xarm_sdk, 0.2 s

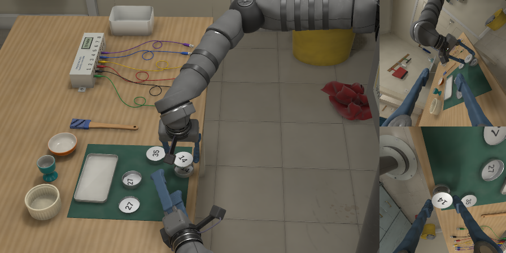R 573 -100 56, -1 -28 -96, 100 -3 0, 55. L 593 116 176, 32 -95 -7, -40 -6 -91, 74. Camera 455 1013 1238, 6 -72 -69, -100 -4 -4
right.set_servo_cartesian([573.3, -99.9, 55.6, -179.8, 16.1, 88.2])
right.set_gripper_position(375)
left.set_servo_cartesian([593.4, 115.8, 175.5, -94.7, -23.4, -159.7])
left.set_gripper_position(505)

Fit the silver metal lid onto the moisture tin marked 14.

right.set_servo_cartesian([572.7, -99.0, 39.7, -179.9, 15.9, 88.2])
right.set_gripper_position(316)
left.set_servo_cartesian([593.4, 115.5, 175.5, -94.7, -23.4, -159.7])
